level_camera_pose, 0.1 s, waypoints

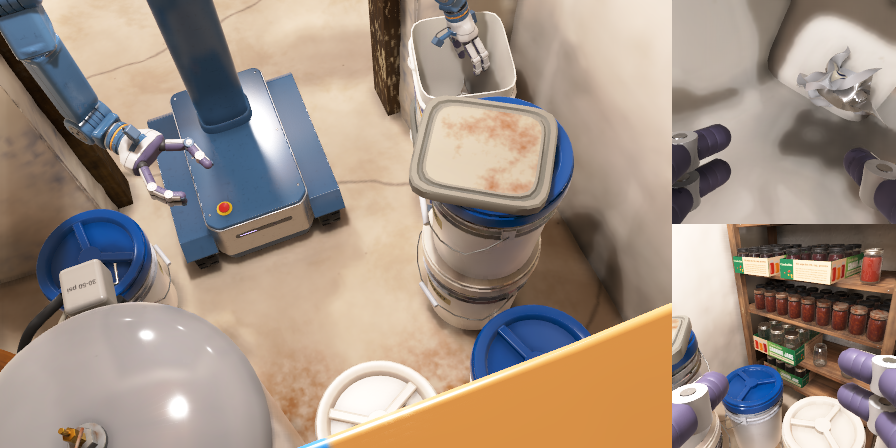R -370 1056 672, 84 20 -50, -51 0 -86, 66, tips 0 -42 146, 12 40 146, -12 40 146. L 216 1381 1196, 27 95 -16, -46 27 85, 68, tips 0 45 146, 12 -40 147, -12 -40 147. Camera 2024, -8 88 47, 100 9 0
R408764418584520450449500414066t500500500i500500500m500500500 L554845549527595484454527585068t500500500i500500500m500500500

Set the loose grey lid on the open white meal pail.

R407764418585520450449500414066i500499500m500499500 L553843547535590474457540581067t500499500i500504500m500503500
